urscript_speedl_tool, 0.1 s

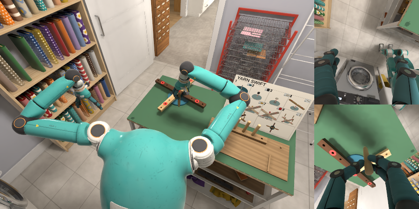R 102 747 717, -9 99 13, -95 -5 -29, 5, tips 0 -12 144, 12 10 146, -12 9 146. L -452 745 656, 0 100 0, 98 0 -20, 126, tips 0 75 145, 12 -74 147, -12 -74 147. Base. Camera 955, -4 75 66, 100 5 0

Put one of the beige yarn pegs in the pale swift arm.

speedl(in_tool([-0.171, 0.123, 0.051, -0.02, 0.03, -0.01]), a=5) # right
rq_move(255) # right
set_thumb([0.000, 0.000, 0.000]) # right
set_index([0.000, 0.000, 0.000]) # right
set_middle([0.000, 0.000, 0.000]) # right
speedl(in_tool([0.000, 0.000, 0.000, 0.00, 0.00, 0.00]), a=5) # left
rq_move(0) # left
set_thumb([0.000, 0.000, 0.000]) # left
set_index([0.000, 0.000, 0.000]) # left
set_middle([0.000, 0.000, 0.000]) # left
set_base([0.000, 0.000, 0.00])
